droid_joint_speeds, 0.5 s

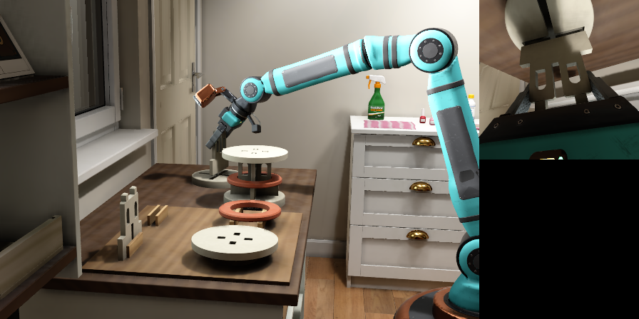R joints -1 13 96 4 33 -7, 909 16 135, 61 4 -79, -9 100 -2, 96. Camera -46 1871 515, 42 -89 -21, -90 -43 1

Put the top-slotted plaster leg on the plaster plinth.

[0.00, 0.00, 0.00, 0.00, 0.00, 0.00, 0.22]
